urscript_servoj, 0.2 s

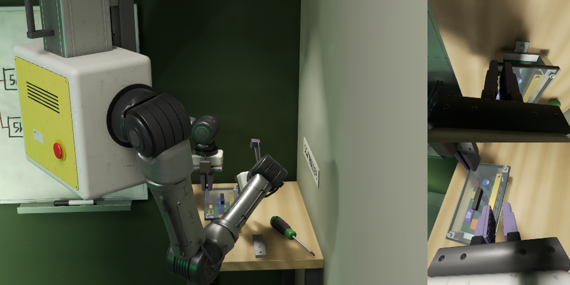R joints 13 -7 -16 99 42 -80 128, 492 44 112, 23 79 -56, 96 -28 1, 15. L joints 47 41 -67 101 58 -88 -78, 482 214 66, 0 0 -100, 74 -67 0, 8. Torso joints 456. Base. Camera -624 -1296 884, 56 75 -34, 80 -61 -2
servoj([0.2248, -0.1195, -0.2806, 1.7310, 0.7319, -1.3883, 2.2290]) # right
rq_move(213) # right
servoj([0.8176, 0.7185, -1.1749, 1.7611, 1.0093, -1.5376, -1.3646]) # left
rq_move(234) # left
set_torso([0.456])
set_base([0.000, 0.000, 0.0000])

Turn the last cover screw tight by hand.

servoj([0.2232, -0.1186, -0.2804, 1.7330, 0.7321, -1.3893, 2.2294]) # right
servoj([0.8716, 0.7345, -1.2554, 1.7673, 1.0401, -1.4946, -1.8261]) # left
rq_move(255) # left
set_base([0.000, 0.000, 0.0001])
